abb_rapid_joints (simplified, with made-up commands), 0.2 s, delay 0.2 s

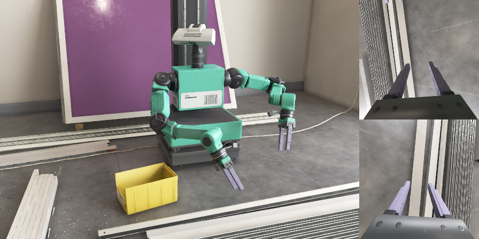R joints 46 16 -57 78 46 -62 130, 595 4 96, 37 41 -84, 91 3 42, 49. L joints -17 77 8 127 75 -62 120, 457 295 177, 40 -26 -88, -91 0 -41, 50. Torso joints 20. Camera 1699 -516 791, -92 23 -31, 25 97 -2
T_ROB_R: MoveAbsJ [46.4,16.1,-56.9,77.8,46.1,-61.8,129.7], v10, fine, tool0;
T_ROB_R: g_MoveTo 48.7;
T_ROB_L: MoveAbsJ [-16.6,77.1,8.3,126.5,74.8,-62.1,120.3], v10, fine, tool0;
T_ROB_L: g_MoveTo 49.9;
Set_torso [19.6];

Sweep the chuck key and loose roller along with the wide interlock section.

T_ROB_R: MoveAbsJ [47.2,10.1,-58.3,65.6,46.8,-56.0,125.7], v300, fine, tool0;
T_ROB_L: MoveAbsJ [-16.7,77.1,8.4,126.6,74.8,-62.1,120.3], v10, fine, tool0;
